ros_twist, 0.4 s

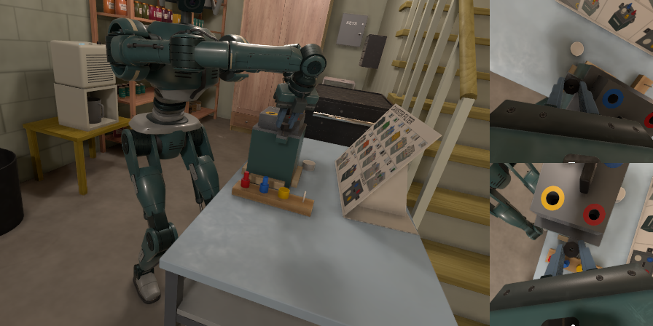R 474 84 221, -38 21 -90, 48 87 0, 27. L 359 277 208, 17 17 -97, 72 -69 0, 27. Base. Camera 1000 -583 433, -65 65 -39, 66 74 13

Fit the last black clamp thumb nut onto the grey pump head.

right_twist: {linear: {x: 0.000, y: 0.000, z: -0.027}, angular: {x: 0.00, y: 0.00, z: 0.00}}
right_gripper: {position: 0.018}
left_twist: {linear: {x: 0.000, y: 0.000, z: 0.000}, angular: {x: 0.00, y: 0.00, z: 0.00}}
left_gripper: {position: 0.018}
cmd_vel: {linear: {x: 0.000, y: 0.000}, angular: {z: 0.000}}
